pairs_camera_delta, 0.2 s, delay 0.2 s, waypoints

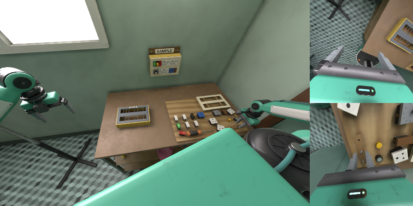R 605 154 742, -1 66 75, -14 -75 65, 25. L -469 60 505, 0 66 75, 91 -31 27, 110. Base. Head -24 49. Camera 714, 0 -66 -75

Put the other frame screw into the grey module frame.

R: position x=-2 y=-1 z=+1 | L: position x=+0 y=+0 z=+0 rotation rx=+0.1 ry=+0.0 rz=+0.0 | base forward=+0 left=+0 turn_left=+0.0 | head pan=+0.1 tilt=+0.1
